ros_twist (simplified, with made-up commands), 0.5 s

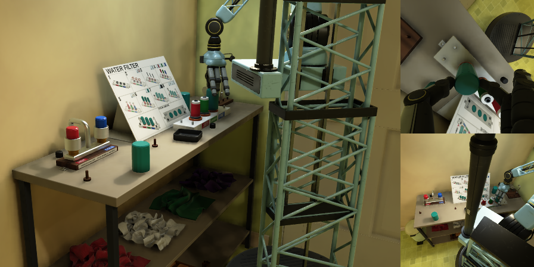R 533 193 983, -4 -1 -100, -100 -4 4, 51, tips 0 -39 175, 30 108 170, 0 35 178, -30 108 171. Camera -1373 762 1400, 92 -25 -30, -25 -97 3

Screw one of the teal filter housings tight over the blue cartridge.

twist: {linear: {x: -0.003, y: 0.000, z: 0.000}, angular: {x: 0.01, y: -0.01, z: -1.86}}
gripper: {position: 0.036}
thumb: {thumb_x: 0.000, thumb_y: -0.002, thumb_z: 0.001}
index: {index_x: 0.000, index_y: 0.000, index_z: 0.000}
middle: {middle_x: 0.000, middle_y: 0.004, middle_z: 0.002}
ring: {ring_x: 0.000, ring_y: 0.000, ring_z: 0.000}
